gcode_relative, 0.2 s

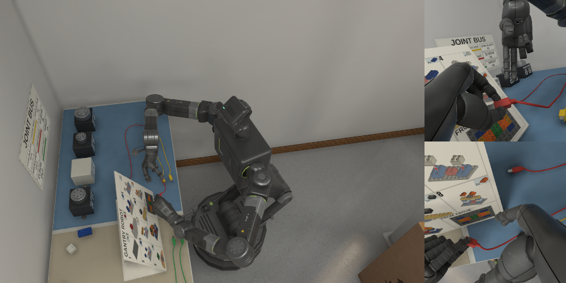R 430 -55 182, -14 74 -66, 45 -54 -71, 96, tips 15 -12 123, 24 106 124, 6 106 125, -10 40 66, -21 39 60. L 442 17 117, 3 -79 -62, -45 54 -71, 1, tips 15 -37 124, 16 -60 125, 7 -45 62, -10 -43 56, -22 -42 51. Base. Camera 606 848 1652, -28 -54 -79, -90 43 3

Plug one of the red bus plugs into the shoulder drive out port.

T1 G91 G1 X0.0 Y-0.5 Z0.4
T2 G91 G1 X-0.5 Y-0.6 Z0.0 A0.0 B0.0 C0.0 S0.0
